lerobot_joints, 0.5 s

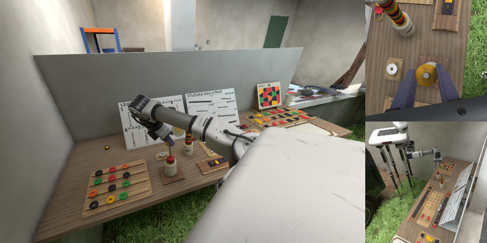R joints 93 108 -85 100 -99 101 106, 597 -428 994, -9 -46 -88, -98 18 0, 31. Torso joints 576. Base. Head -51 30. Camera 227 -70 1392, 55 -67 -50, -77 -63 0
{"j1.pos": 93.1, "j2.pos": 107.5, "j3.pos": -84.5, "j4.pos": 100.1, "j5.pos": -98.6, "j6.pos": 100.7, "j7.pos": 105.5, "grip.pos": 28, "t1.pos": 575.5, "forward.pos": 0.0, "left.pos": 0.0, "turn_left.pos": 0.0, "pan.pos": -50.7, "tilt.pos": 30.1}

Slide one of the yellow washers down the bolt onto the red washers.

{"j1.pos": 93.1, "j2.pos": 102.4, "j3.pos": -90.9, "j4.pos": 103.5, "j5.pos": -104.2, "j6.pos": 96.3, "j7.pos": 109.9, "grip.pos": 24, "t1.pos": 575.6, "forward.pos": 0.0, "left.pos": -0.2, "turn_left.pos": 0.0, "pan.pos": -50.7, "tilt.pos": 30.1}
